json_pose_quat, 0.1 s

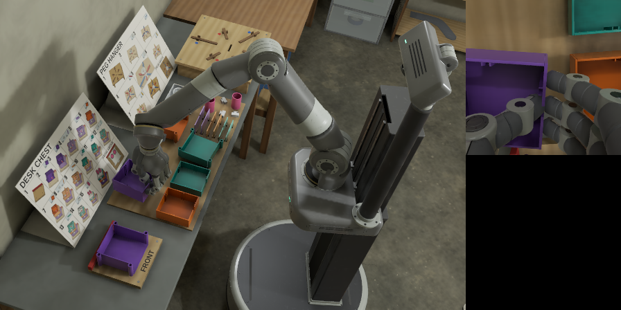R 621 16 107, 1 0 -100, -92 39 -1, 0, tips 0 -10 175, 30 9 177, 0 9 178, -30 9 177. Base. Camera 458 1107 1608, -6 -63 -77, -100 -3 9
{"arm": {"position": [0.621, 0.016, 0.107], "rotation": [0.003, -0.552, 0.834, -0.003], "gripper": 0.000, "thumb": [0.000, -0.010, 0.175], "index": [0.030, 0.009, 0.177], "middle": [0.000, 0.009, 0.178], "ring": [-0.030, 0.009, 0.177]}, "base": [0.000, 0.000, 0.000]}

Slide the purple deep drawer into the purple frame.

{"arm": {"position": [0.621, 0.057, 0.134], "rotation": [0.002, -0.559, 0.829, -0.008], "gripper": 0.001, "thumb": [0.000, 0.023, 0.154], "index": [0.030, -0.008, 0.169], "middle": [0.000, -0.010, 0.169], "ring": [-0.030, -0.009, 0.168]}}
